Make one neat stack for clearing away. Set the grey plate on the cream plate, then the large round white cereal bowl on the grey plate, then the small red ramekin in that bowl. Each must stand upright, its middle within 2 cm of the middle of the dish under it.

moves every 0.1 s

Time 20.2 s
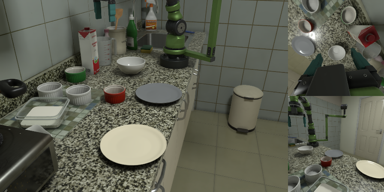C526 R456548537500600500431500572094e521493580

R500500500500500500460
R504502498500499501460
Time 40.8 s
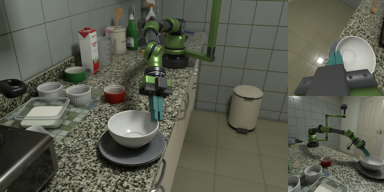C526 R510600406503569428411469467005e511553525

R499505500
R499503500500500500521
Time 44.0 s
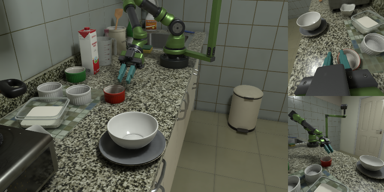C526 R480597476472558424405494531026e480522584

R500500500
R500501500
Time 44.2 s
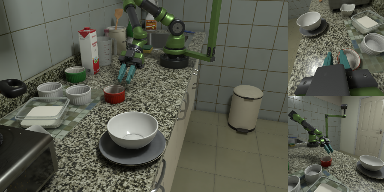C526 R480597476472558424405494531026e480522584

R499507500
R499514499
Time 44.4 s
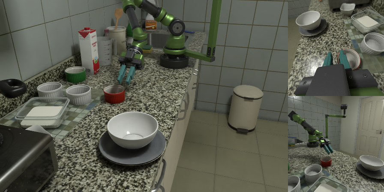C526 R479599476472558424405494531026e479523583

R499519499
R499521500
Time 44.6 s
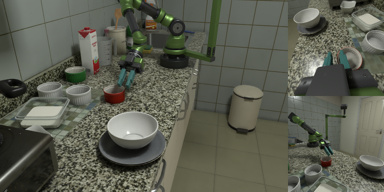C526 R479602476472558424405494531026e477527582

R499519501
R499514500
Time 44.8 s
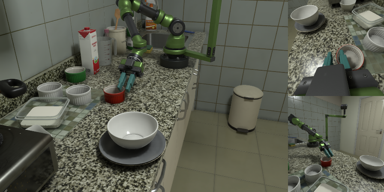C526 R479607476472558424405494531026e475531582

R500507500
R500503500
